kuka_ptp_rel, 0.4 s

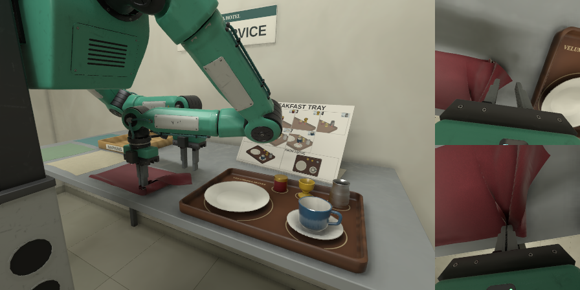R joints 43 20 -107 125 -144 92 -68, 210 -20 32, 0 0 -100, -1 -100 0, 2. L joints 49 5 -92 102 -131 93 97, 347 -107 62, 0 0 -100, 0 -100 0, 35. Torso joints 788. Base. Camera -258 -571 335, 84 49 -25, 50 -86 0

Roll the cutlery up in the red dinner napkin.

R: GRIP(0.0)
L: PTP_REL {A1 -1.80, A2 -0.96, A3 -1.43, A4 -2.70, A5 -1.55, A6 -2.30, A7 -0.39}
